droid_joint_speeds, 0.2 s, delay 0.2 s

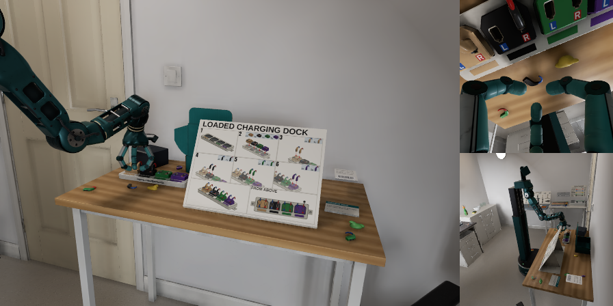R joints 15 27 84 24 -98 132, 510 -89 60, -22 -10 -97, -73 -65 23, 34, tips 0 -25 136, 22 13 137, -22 13 136. Torso joints 691. Base. Camera -416 -767 446, 91 31 -27, 33 -94 3

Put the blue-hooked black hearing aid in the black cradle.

[0.15, -0.19, 0.14, 0.41, -0.25, -0.81, 0.77, 0.000, 0.000, 0.000, 0.000, 0.000, 0.000, 0.000, 0.000, 0.000, 0.000, 0.000, 0.000, 0.00]
